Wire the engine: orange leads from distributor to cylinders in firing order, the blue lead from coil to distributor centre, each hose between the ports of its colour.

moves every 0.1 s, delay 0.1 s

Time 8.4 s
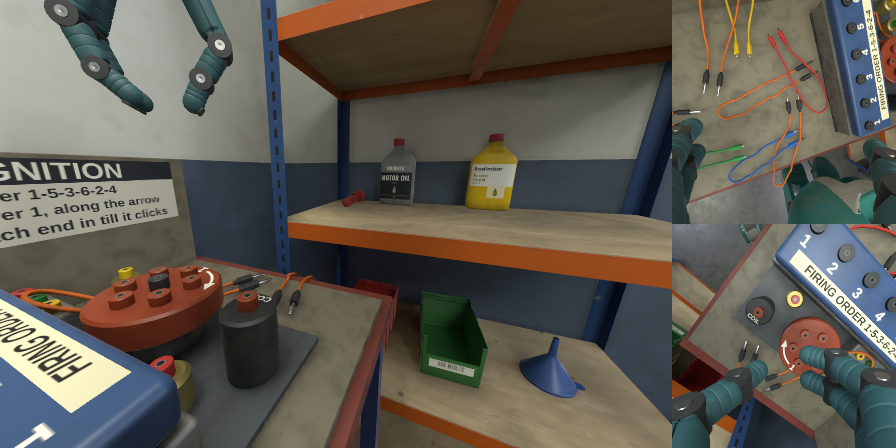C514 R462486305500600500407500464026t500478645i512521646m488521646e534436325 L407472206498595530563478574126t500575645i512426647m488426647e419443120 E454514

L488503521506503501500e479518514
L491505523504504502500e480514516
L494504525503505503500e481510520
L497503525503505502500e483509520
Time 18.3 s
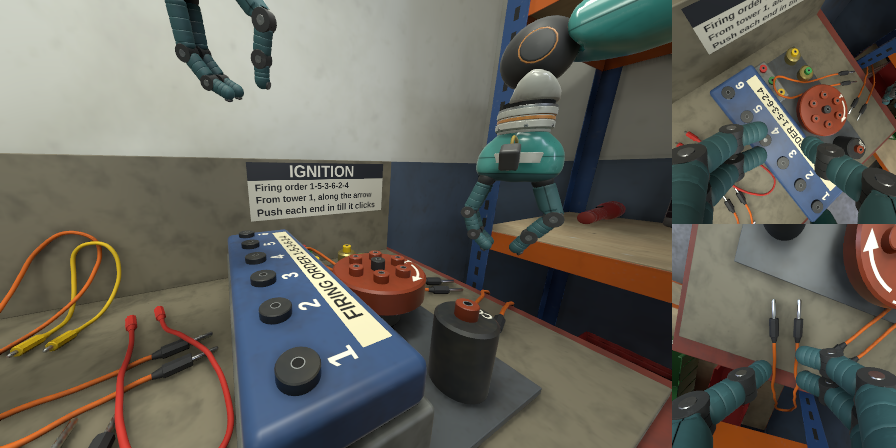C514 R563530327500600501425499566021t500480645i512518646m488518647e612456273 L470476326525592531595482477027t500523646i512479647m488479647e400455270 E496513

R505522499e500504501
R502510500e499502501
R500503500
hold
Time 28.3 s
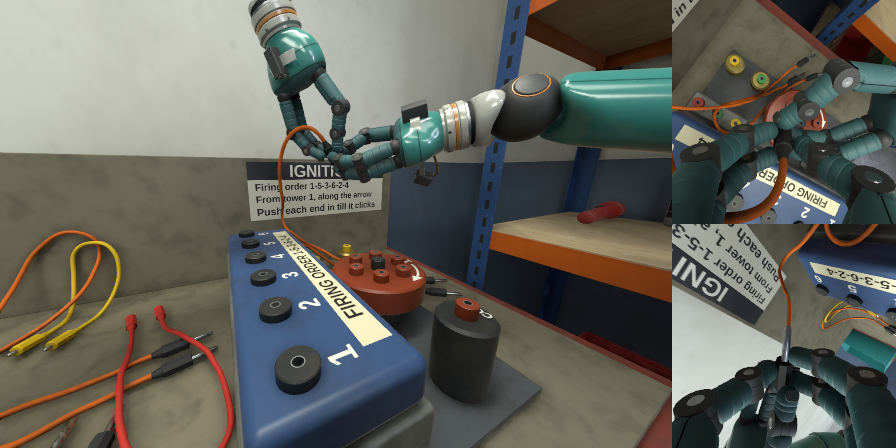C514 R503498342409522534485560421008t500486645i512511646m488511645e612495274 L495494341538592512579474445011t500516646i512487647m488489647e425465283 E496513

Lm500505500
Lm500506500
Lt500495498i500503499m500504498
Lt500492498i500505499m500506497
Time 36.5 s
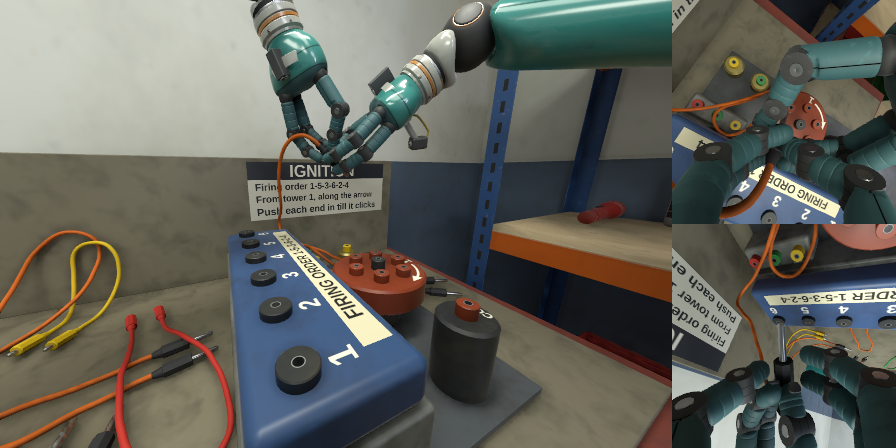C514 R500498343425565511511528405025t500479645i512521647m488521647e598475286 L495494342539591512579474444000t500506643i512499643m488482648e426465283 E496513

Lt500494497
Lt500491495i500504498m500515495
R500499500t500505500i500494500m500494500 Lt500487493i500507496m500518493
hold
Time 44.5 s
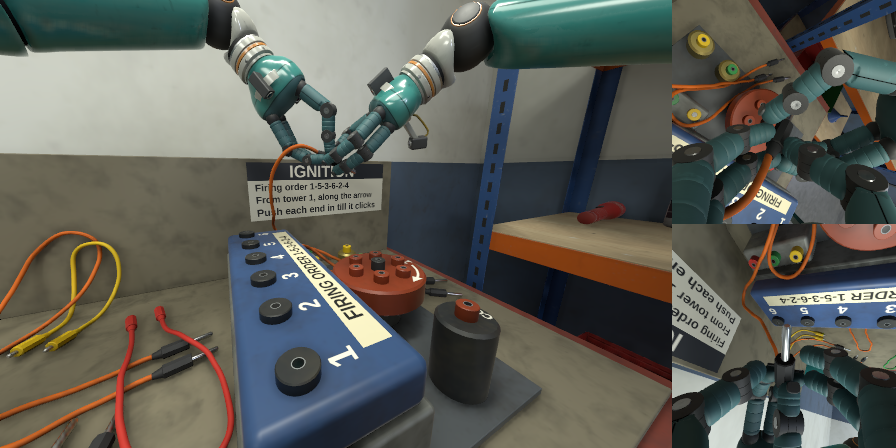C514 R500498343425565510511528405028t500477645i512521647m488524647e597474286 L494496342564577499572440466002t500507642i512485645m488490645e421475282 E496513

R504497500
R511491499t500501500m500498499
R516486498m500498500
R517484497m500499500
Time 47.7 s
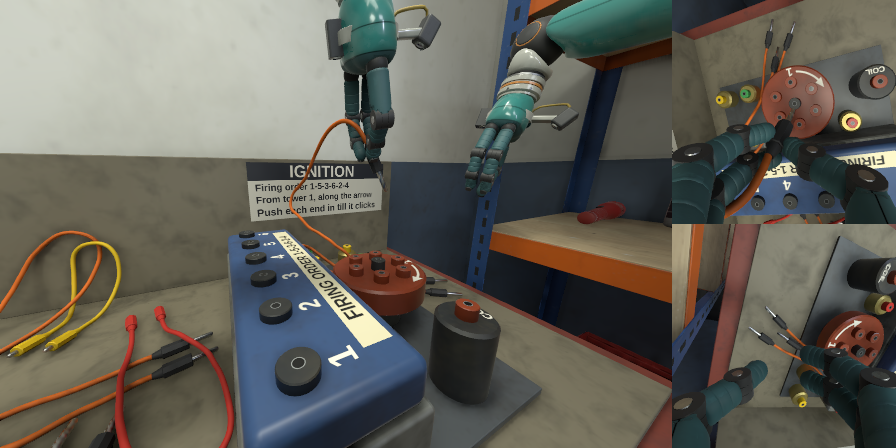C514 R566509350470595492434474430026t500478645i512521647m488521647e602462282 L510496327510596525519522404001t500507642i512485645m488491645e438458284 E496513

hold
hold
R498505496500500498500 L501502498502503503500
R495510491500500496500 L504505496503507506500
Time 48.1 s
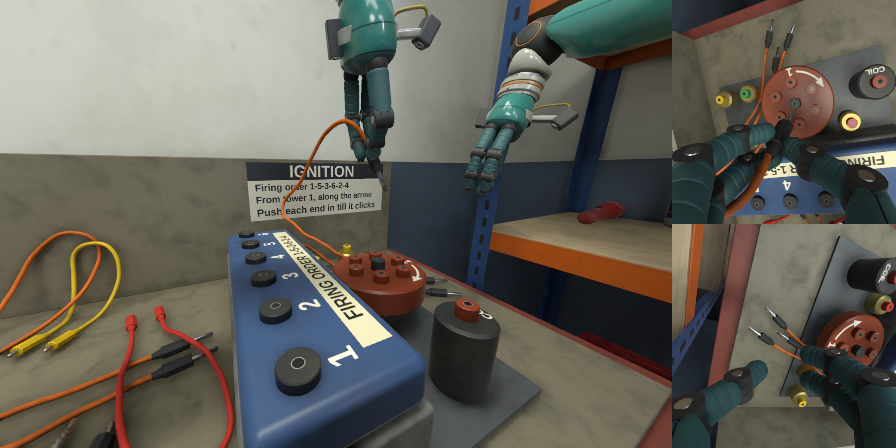C514 R565509350470595492434474430026t500478645i512521647m488521647e602462282 L510496327510596525519523404001t500507642i512485645m488491644e438458284 E496513

R493514486500501493500 L508510493505513512500
R491517482501501492500 L511514491506517517500
R490520480501501492500 L513520488507521521500
R491519481501501492500 L513525487506522523500
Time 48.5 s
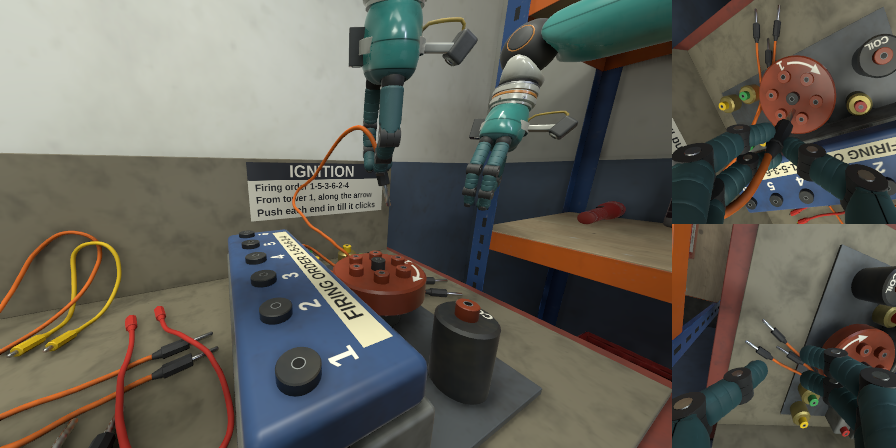C514 R562516343480598494431482430026t500478645i512521647m488521647e605462280 L513501324496595531493531405001t500507642i512485645m488491644e444456283 E496513

R492515485501501493500 L512531489504518518500
R495510490500500495500 L509533492502511511500
R497505495500500498500 L505528495501505505500
L502518497
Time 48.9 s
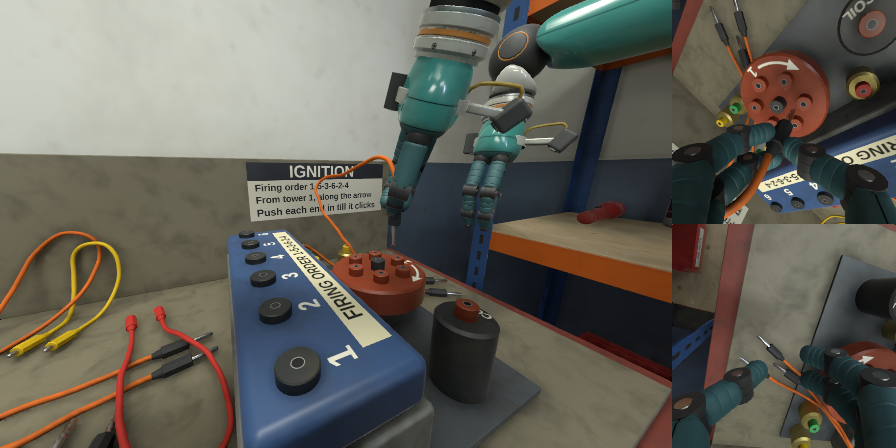C514 R560522338489599495429489431026t500478645i512521647m488521647e607463279 L517514320482591538465530411001t500507642i512485645m488491644e454458283 E496513

L501508499
hold
L500501500
hold
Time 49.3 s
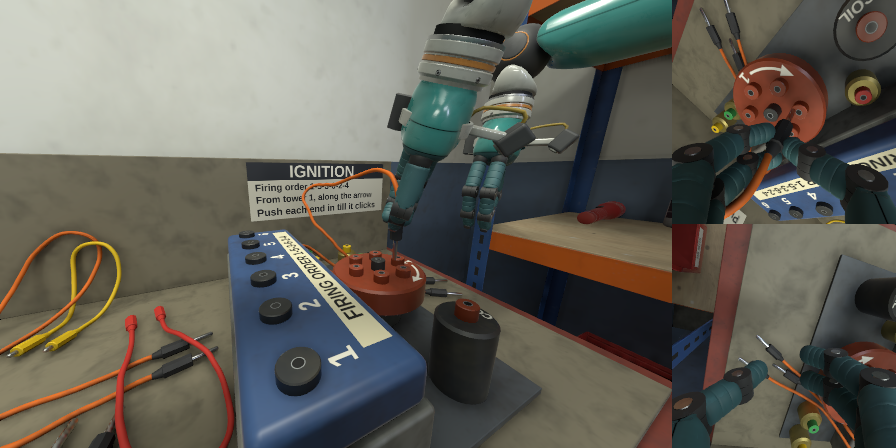C514 R560522337489599495429489431026t500478645i512521647m488521647e608463279 L517517320482591538465530411001t500507642i512485645m488491644e455461284 E496513

hold
hold
hold
hold
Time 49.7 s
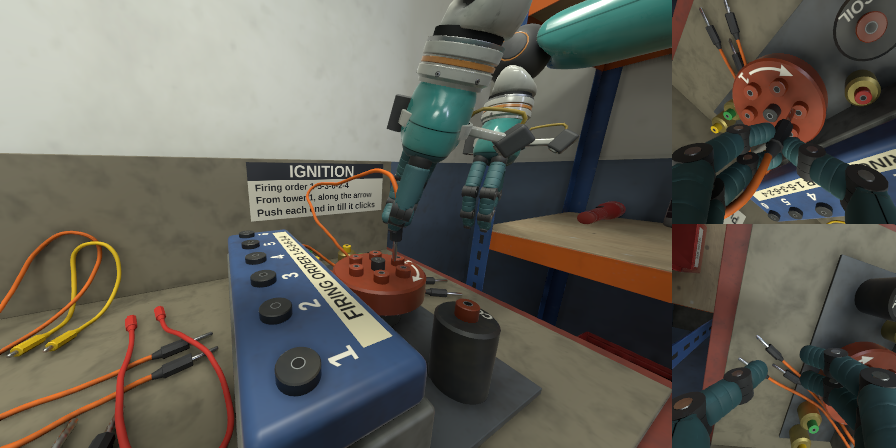C514 R560522337489599495429488431026t500478645i512521647m488521647e608463279 L517517320482591538465530411001t500507642i512485645m488491644e455461284 E496513

hold
hold
hold
hold
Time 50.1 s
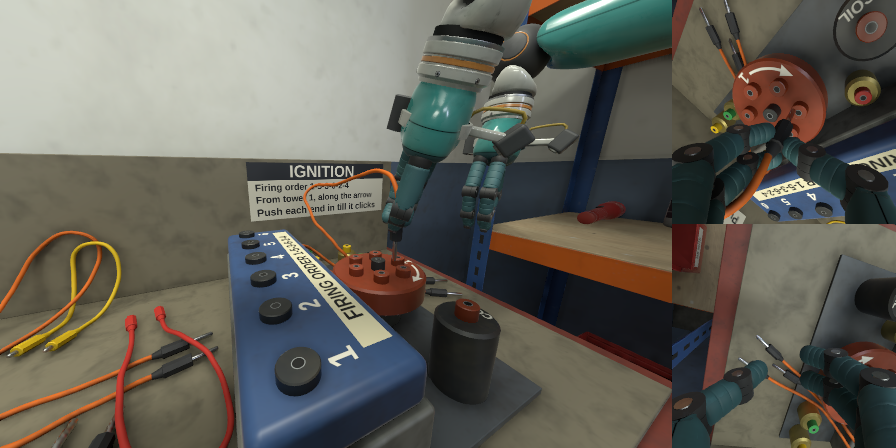C514 R560522337489599495429488431026t500478645i512521647m488521647e608463279 L517517320482591538465530411001t500507642i512485645m488491644e455461284 E496513

L495503501
L491506502500500499500
L490508502
L492509502500500499500
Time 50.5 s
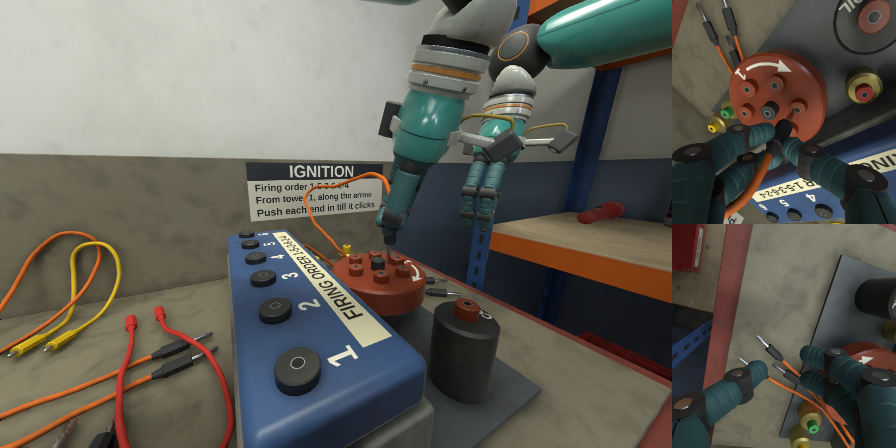C514 R559522338489599495429488431026t500478645i512521647m488521647e608463279 L515519320483591538465531411001t500507642i512485645m488491644e453462284 E496513

L496510501
L499510500
L500509500
L500510500
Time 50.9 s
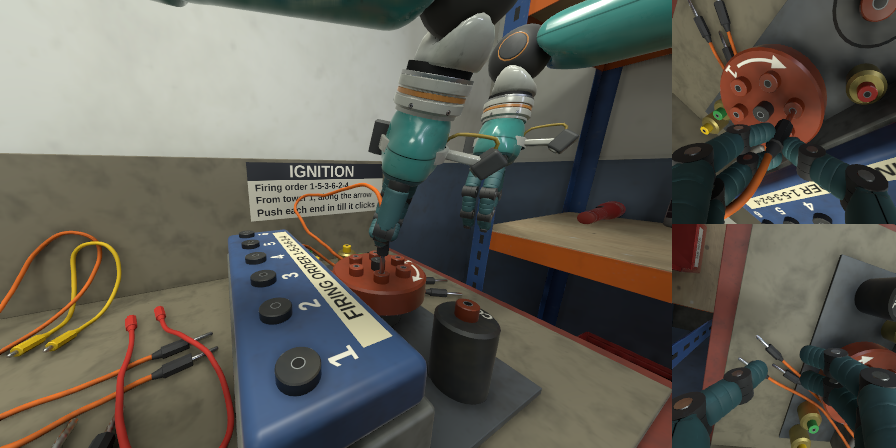C514 R560522337489599495429488431026t500478645i512521647m488521647e608463279 L513523321484591538465531411001t500507642i512485645m488491644e450464284 E496513

L500510500
L500510500
L499513499
L499515500499500500500
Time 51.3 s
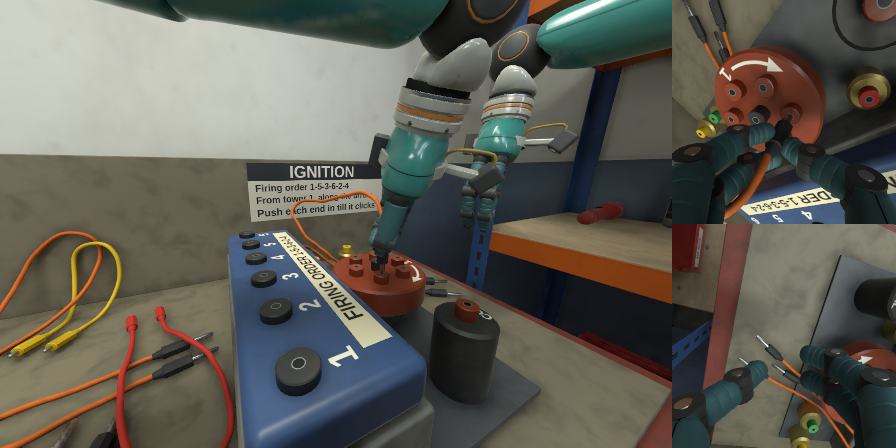C514 R560522338489599495429489431026t500478645i512521647m488521647e608463279 L513527321483591539465531412001t500506642i512485645m488491644e450466285 E496513

L499513500
L498515500
L498514500
L498513500
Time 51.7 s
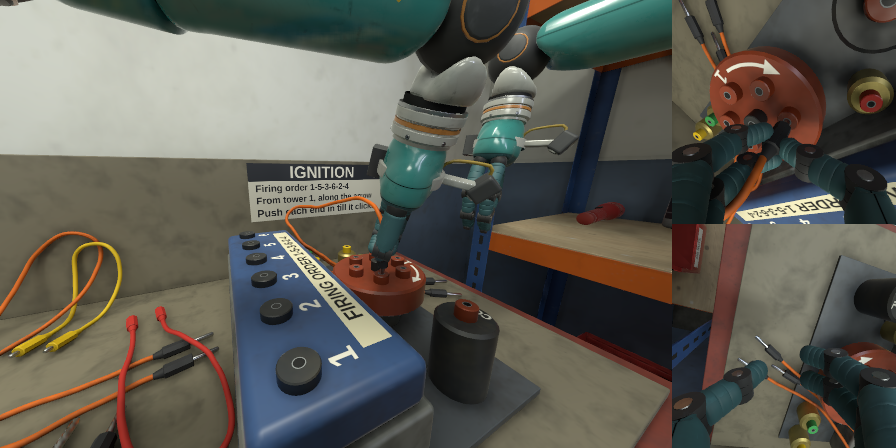C514 R560522338489599495429489431026t500478645i512521647m488521647e608463279 L513529321484591539466532412000t500504641i512483645m488492644e450467285 E496513

hold
hold
R500499500
hold
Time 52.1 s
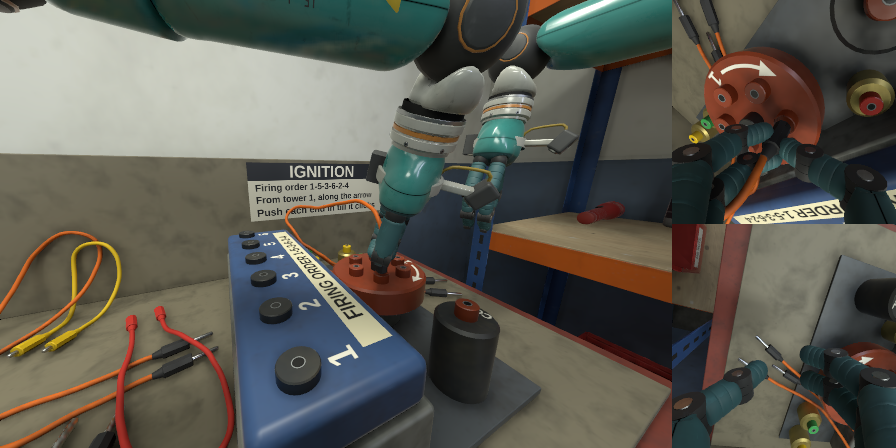C514 R560522338489599495429488431026t500478645i512521647m488521647e608463279 L513530321484591539466532412000t500504641i512483645m488492644e450468285 E496513

L499507500
L499508500
L499509500
L499510500
L499510500
hold
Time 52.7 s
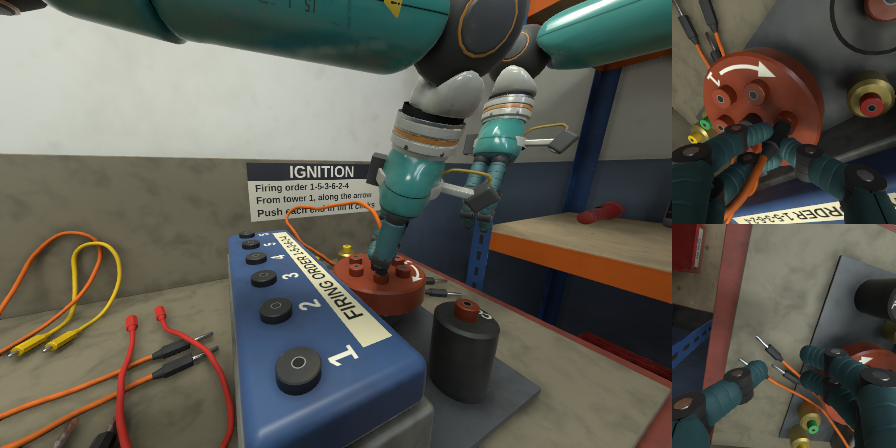C514 R560522337489599495429489431026t500478645i512521647m488521647e608463279 L513531321484591539466532412000t500504641i512483645m488492644e450468285 E496513

hold
hold
hold
R500500502
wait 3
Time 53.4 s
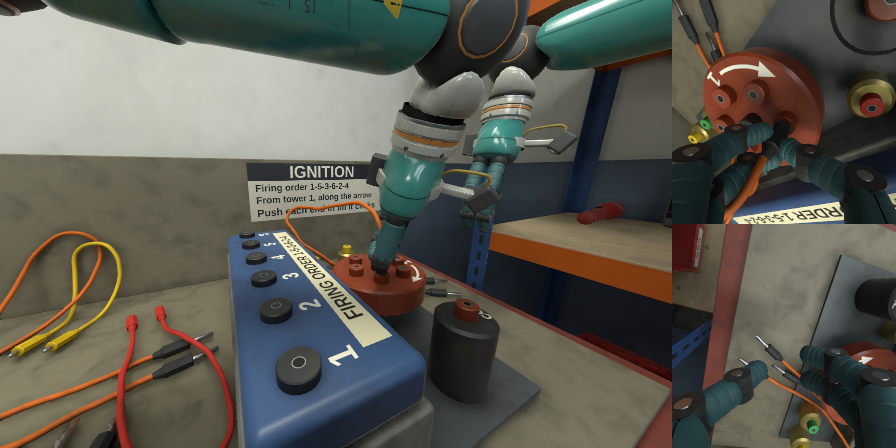C514 R560522338489599495429489431026t500478645i512521647m488521647e608463279 L513531321484591539466532412000t500504641i512483645m488492644e450468285 E496513

L499506500
L499503500
L499501500
L499499500
L499499500
R500500500 L499499500
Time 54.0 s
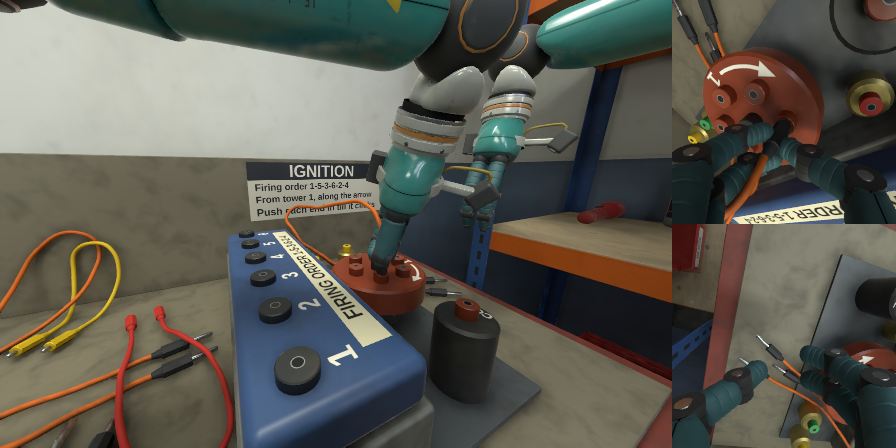C514 R560522338489599495429488431026t500478645i512521647m488521647e608463279 L513530321484591538465531411000t500504641i512483645m488492644e450468285 E496513

hold
L499499500500500500500
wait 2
R500502499
R499502498
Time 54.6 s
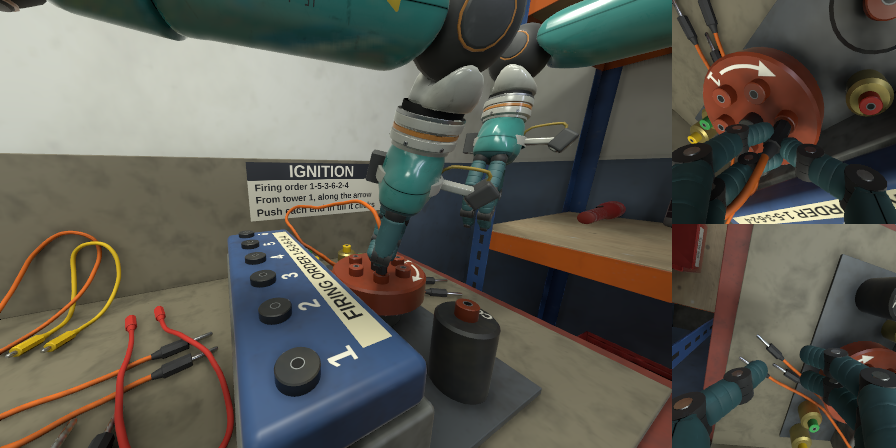C514 R560522338489599495429489431026t500478645i512521647m488521647e608463279 L513530321484591538465531411000t500505641i512484645m488492644e450468285 E496513

R499502499
hold
R500501500
hold
L500500500
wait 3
R499501501499505499500 Lt500486493m500512495
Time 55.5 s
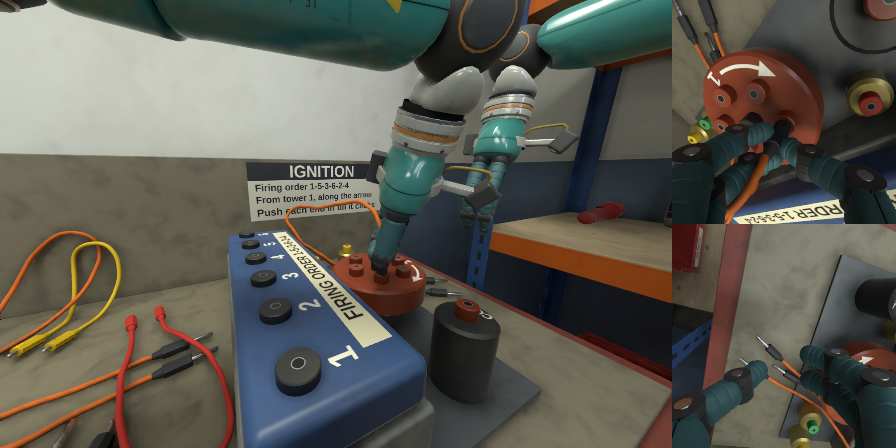C514 R560522337489599495429489431026t500478645i512521647m488521647e608463279 L513530321484591538465531411000t500505641i512484645m488492644e450468285 E496513

R498501502499511499500 Lt500496498i500510497m500504498
R496501503498518499500 Lt500510502i500499500m500492501
R495501504498525499500 L500499500t500517504i500495501m500486502
R494501505497531499500 L500493499t500519504i500494501m500485502
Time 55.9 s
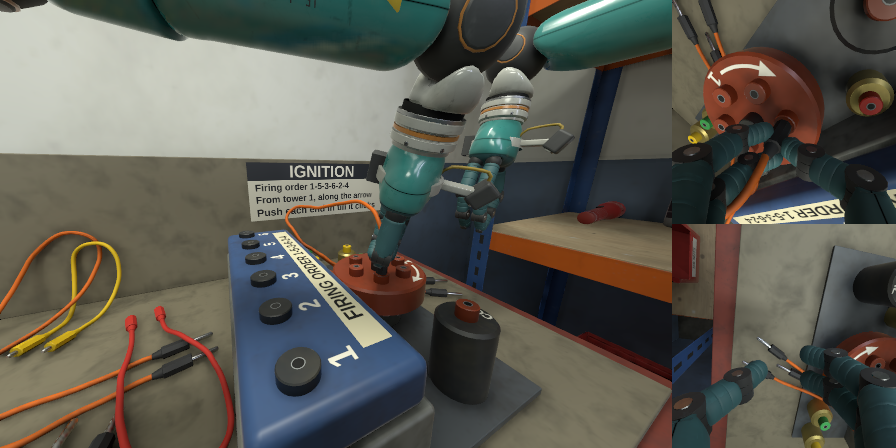C514 R559522338489599495419488443026t500478645i512521647m488521647e607463279 L513530321484591538465531411002t500506642i512483646m488492645e450468285 E496513

R494501506497536499500 L502484498t500512503i500495501m500484503
R493502507497538499500e492496505 L506475495500501500500t500504501m500488502
R493502507496539499500e491496505 L510470490500502500500i500499500m500493501
R493501507496539499500e492497505 L513462485500503500500i500501500
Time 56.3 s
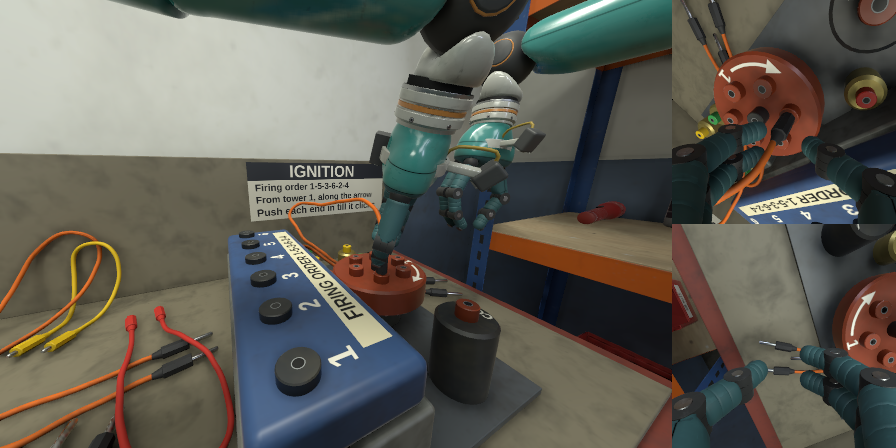C514 R556523341489599496401488490026t500478645i512521647m488521647e604463281 L514524320484591538465531412029t500523646i512478647m488476647e451464285 E496513

R493502506496538499500e492499505 L511457484500500499500m500500499
R493503506496538499500e492499504 L497460489501488491500m500504499
R492501507497539499500 L482465495502475483500m500505499
R491503507496539499500 L472474499501468479500m500505500
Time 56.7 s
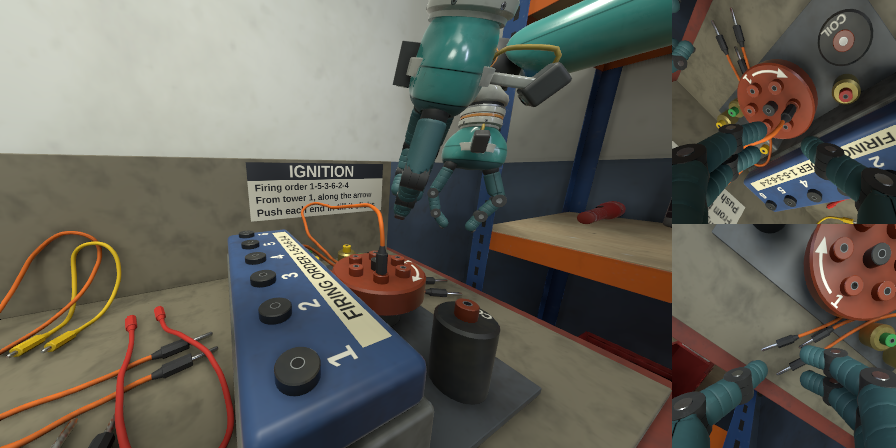C514 R553524344488599497412491546026t500478645i512521647m488521647e600462283 L517507314487591538471534410030t500523646i512478647m488474647e451455283 E496513

R492504507496539500500 L471478500500467479500
R493505507496538500500 L472481501499467479500
R493506507496538500500e491499505 L472482500499467479500
R492509508496539500500e490499505 L471484500497467479500
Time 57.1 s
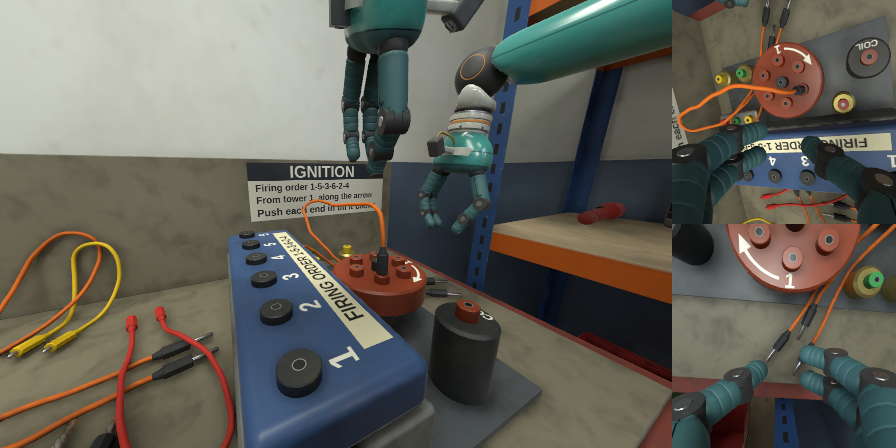C514 R550525347488599498451495587026t500478645i512521647m488521647e597463285 L506497313498593537526536410027t500523646i512478647m488478647e434454282 E496513

R491513508497536500500 L471484501496467479500
R491523508497527500500 L471484501495467480500
R493531507498516500500 L471485500494467480500
R495528505500507500500 L471485501493467480500
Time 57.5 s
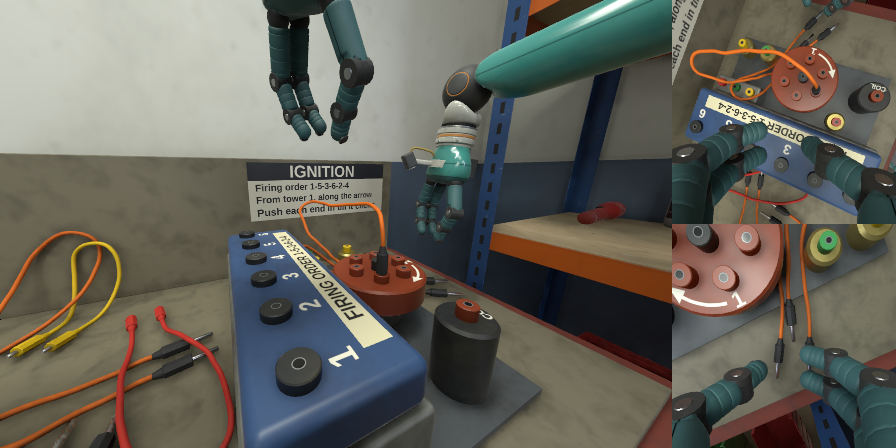C514 R546531350487599500499500600026t500478645i512521647m488521647e593464287 L494490313510593535574517435027t500523646i512478647m488478647e418455279 E496513

R497518503500502500500 L472485501493468481500
R498509501 L476486500493472483500
L480489500493476486500
L485493501495483490500
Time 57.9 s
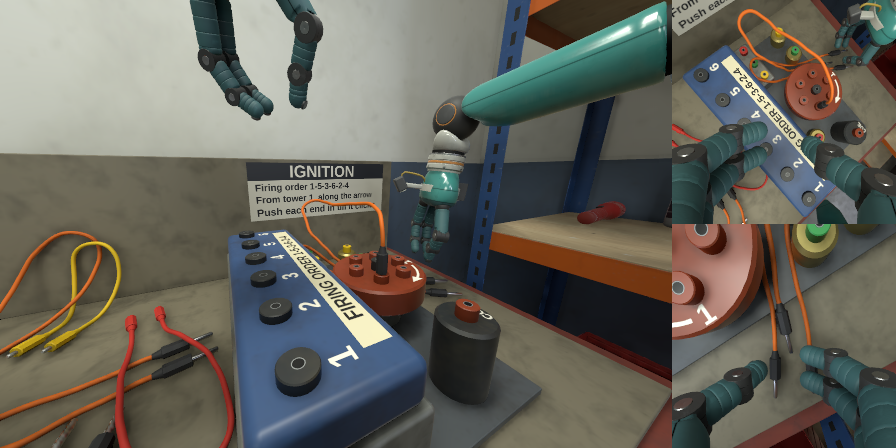C514 R544540352487599500506501600026t500478645i512521647m488521647e590469289 L482483313520592534596488475027t500523646i512478647m488478647e404457273 E496513

L490495501497489493500
L496498500498495497500
hold
hold
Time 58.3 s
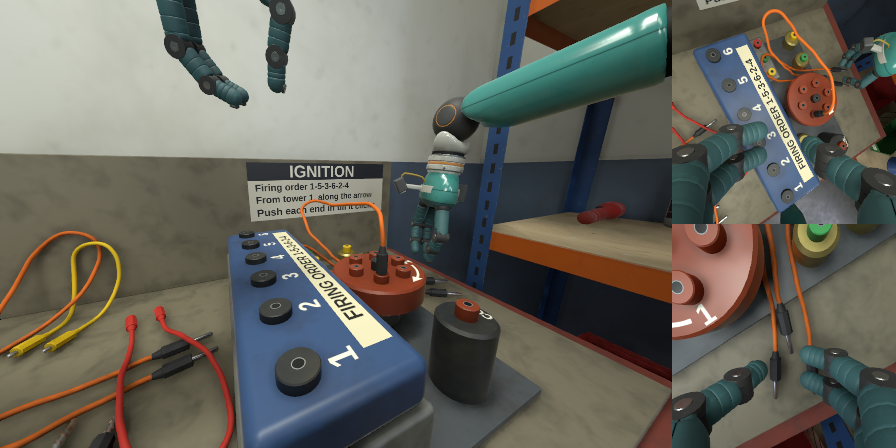C514 R544540352487599500505501600026t500478645i512521647m488521647e590469289 L478481313524591533597476494027t500523646i512478647m488478647e399457270 E496513

L500500500
hold
hold
R501499500
hold
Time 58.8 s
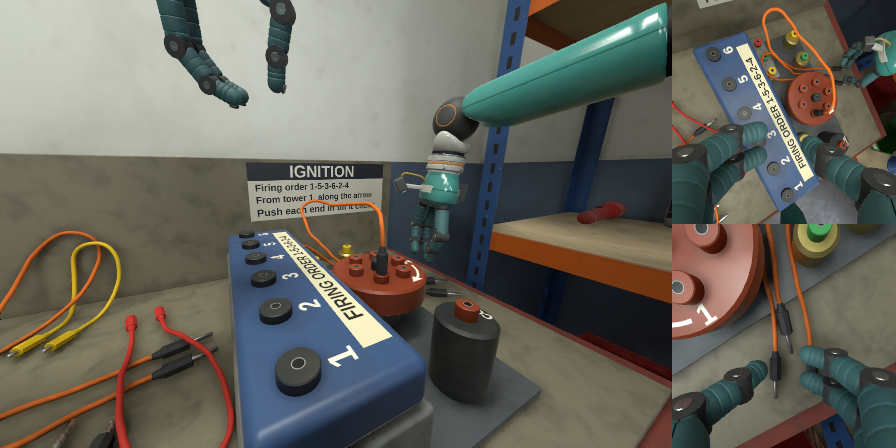C514 R544540352487599500505501600026t500478645i512521647m488521647e590469289 L478481313524591533597476494027t500523646i512478647m488478647e400457270 E496513

R500499501
hold
hold
hold
R500503500504499500500t500501500i500498500m500499500
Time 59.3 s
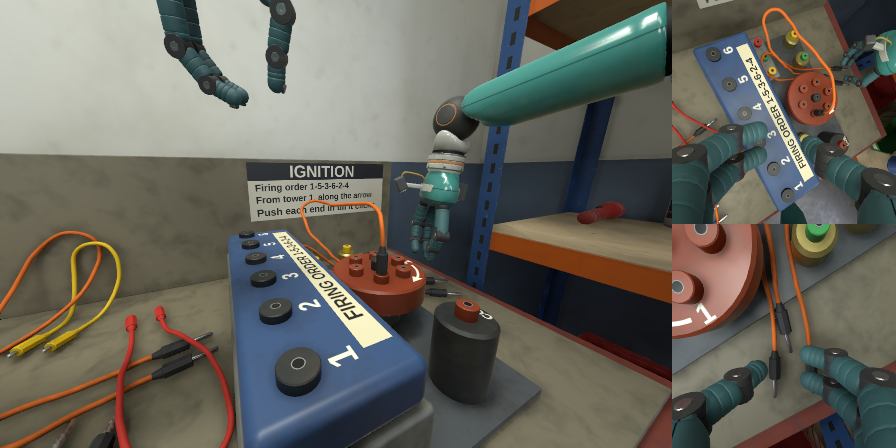C514 R544540352487599500505501600026t500478645i512521647m488521647e590469289 L478481313524591533597476494027t500523646i512478647m488478647e400457270 E496513

R499507501509498500500t500506499i500495499m500496499
R500513502515497500500t500501500i500498500m500499500
R500517503520495500500t500506498i500494498m500495498e522497490
R499520503521495500500t500499500i500501500m500500501
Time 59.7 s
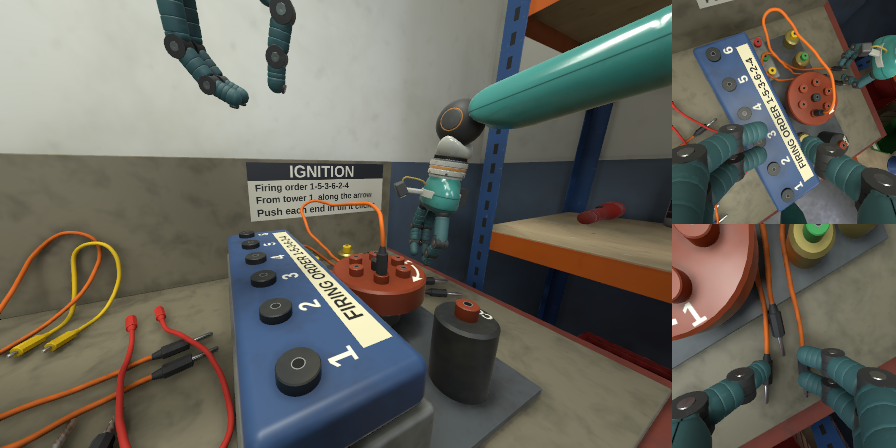C514 R544543353487598512503488599020t500481645i512518646m488519646e595469287 L478481313524591533597476494027t500523646i512478647m488478647e400457270 E496513

R498521502520495499500t500499501i500501500
R498520501513497500500m500501501
R499518500505498500500t500499501
R500515501
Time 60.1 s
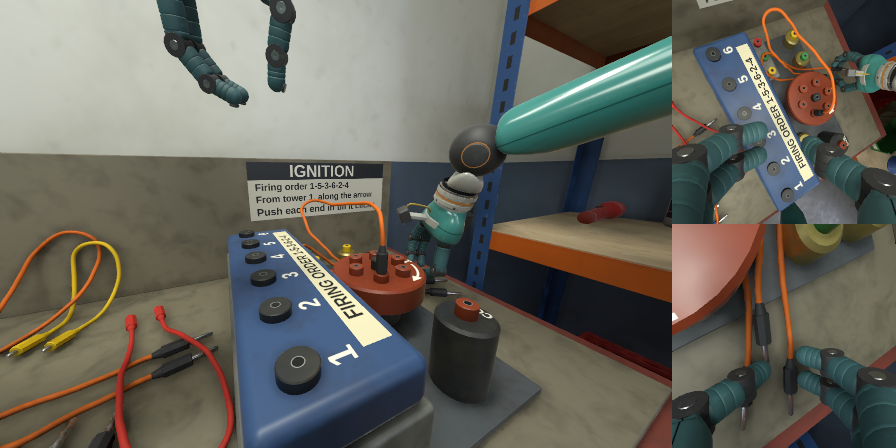C514 R544551354486592537496463593021t500480645i512518646m488519647e601470284 L478481313524591533597476494027t500523646i512478647m488478647e400457271 E496513

R500513500501500500500
R500507500
R500503499499500500500
R499502497496500499500
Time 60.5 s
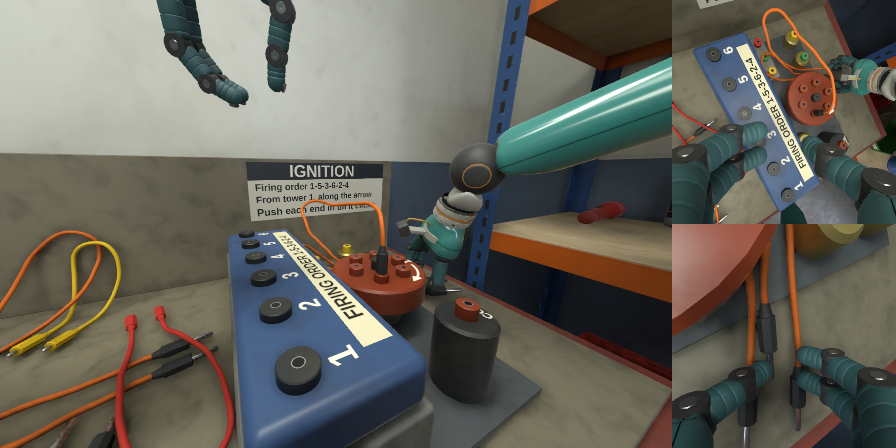C514 R543556354486591538495461592020t500481645i512518646m488518647e601473284 L478481313524591533597476494027t500523646i512478647m488478647e400457270 E496513

R496503496493500499500
R493503496488499499500t500497501
R489503497484498498500
R487503500481498498500t500496501
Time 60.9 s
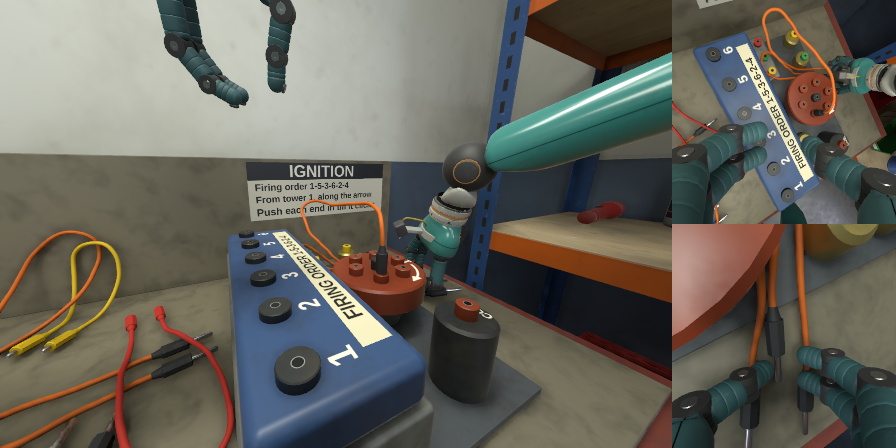C514 R542557353487595529494470595019t500483645i512518646m488518647e598474286 L478481313524591533597476494027t500523646i512478647m488478647e399457271 E496513

R487504501481498498500t500496501
R490503500485498499500t500496501
R492502499490498500500
R495501499495499500500
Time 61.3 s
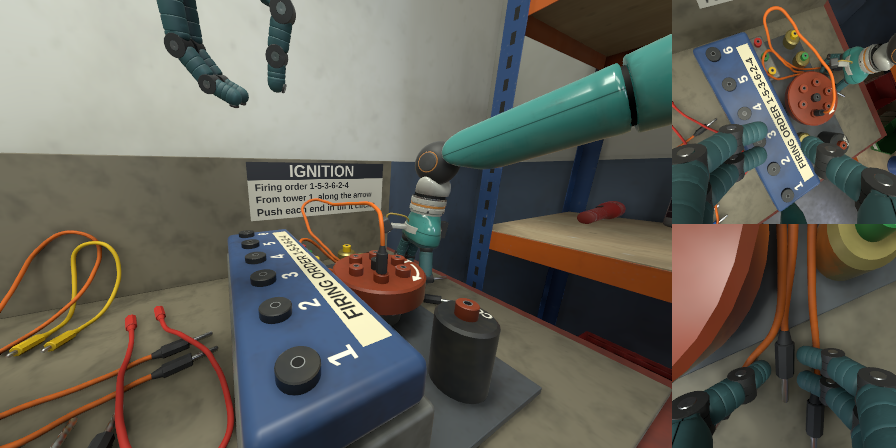C514 R538558352489599504491495599021t500480645i512518646m488518647e584478291 L478481313524591533597476494027t500523646i512478647m488478647e400457270 E496513

Rt500498501
Rm500501500
Rt500499501
hold
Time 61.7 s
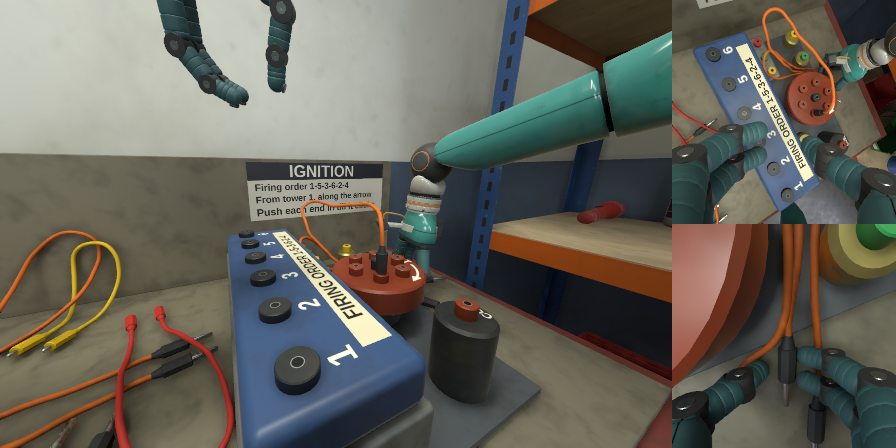C514 R537558352490599499490500600022t500479646i512519646m488518646e581479292 L478481313524591533597476494027t500523646i512478647m488478647e399457270 E496513

hold
hold
Rt500505500i500495500m500496500
Rt500506499
